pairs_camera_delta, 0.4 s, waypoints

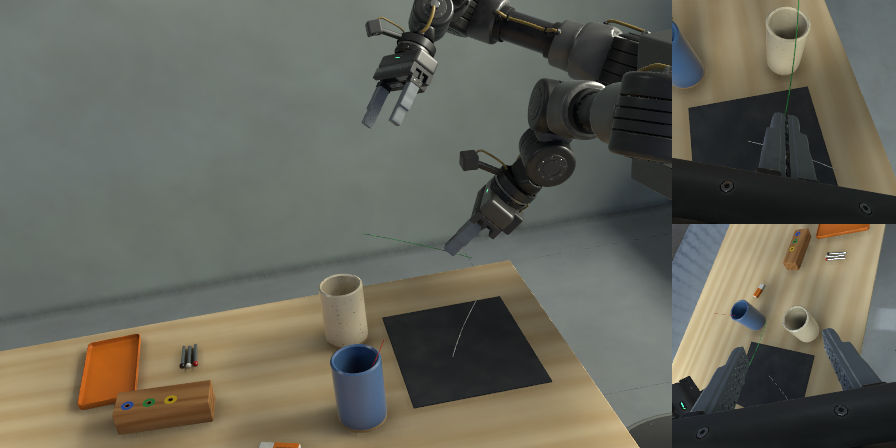R 80 -179 1332, -42 89 -19, -52 -6 85, 72. L 189 34 1251, -58 65 49, 26 -41 87, 1. Camera 812, -12 -88 -46

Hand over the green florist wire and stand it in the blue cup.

R: position x=-9 y=+26 z=-35 rotation rx=-4.9 ry=+7.2 rz=-11.4 grip=-14 | L: position x=-26 y=-1 z=-21 rotation rx=-0.1 ry=+2.6 rz=+18.3 grip=+4
